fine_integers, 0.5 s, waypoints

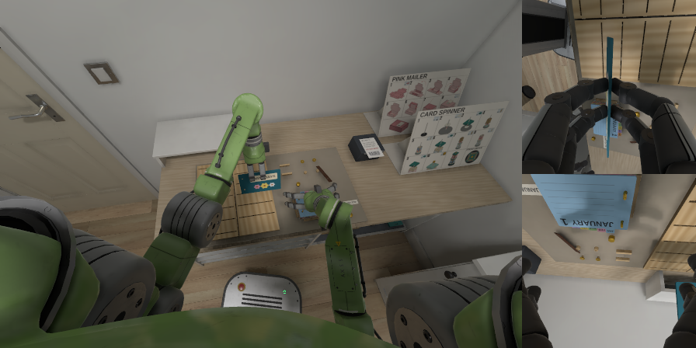R 445 -141 167, 61 7 -79, -25 96 -11, 126, tips 18 -90 136, 18 91 135, -18 91 135, -18 -91 136. L 467 57 231, -22 -10 -97, 95 21 -24, 0, tips 18 6 146, 18 -6 146, -18 -6 146, -18 6 146. Base. Camera 99 7 855, 51 5 -86, 10 -99 0
44497,-14119,16749,-3622,24537,-244,12610,1849,-9037,13566,1842,9113,13521,-1842,9078,13520,-1842,-9067,13592,46700,5723,23091,-18779,-23624,3325,0,1848,581,14576,1842,-624,14569,-1842,-624,14587,-1842,576,14615,0,0,0

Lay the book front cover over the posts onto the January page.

45317,-8510,21330,-3324,21154,-214,12610,1849,-9050,13556,1842,9067,13600,-1842,9029,13599,-1842,-9097,13574,50325,-4873,22856,-18247,-22076,6933,0,1848,-1523,13340,1842,2408,12630,-1842,2500,12553,-1842,-2553,12580,11,20,1
